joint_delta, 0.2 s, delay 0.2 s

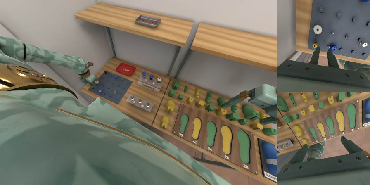R joints 98 55 -93 117 127 -108 96, 405 -242 292, 0 0 -100, 0 -100 0, 110. L joints 26 93 -70 101 95 -50 32, 250 539 60, 0 -1 -100, 11 -99 1, 26. Torso joints 435. Base. Head 32 59. Camera 93 36 631, 43 27 -86, 54 -84 0

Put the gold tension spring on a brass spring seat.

L489497491437541534409500 B500500500
